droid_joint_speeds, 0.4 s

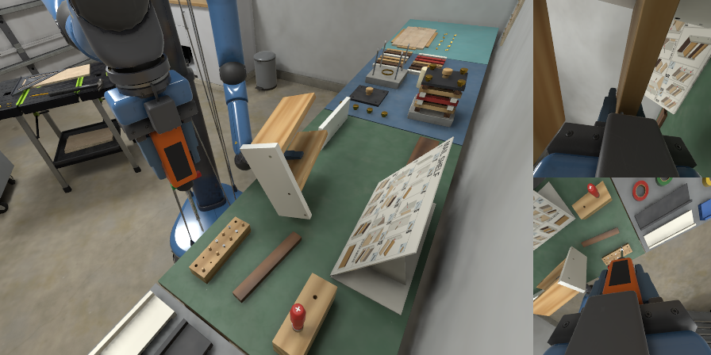R joints -16 72 41 0 -113 0, 721 -31 1286, 1 0 -100, 28 -96 0, 46. L joints -14 -2 54 -126 -78 43, 484 300 981, 69 65 32, 18 28 -94, 22. Torso joints 831. Base. Camera 1080 4 1557, -68 21 -70, 35 93 -7

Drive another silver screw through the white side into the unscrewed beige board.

[0.00, 0.00, 0.01, 0.00, -0.01, 0.00, 0.61, -0.14, 0.19, -0.29, 0.25, -0.19, 1.18, 1.00, 0.000, 0.000, 0.000, 0.000]
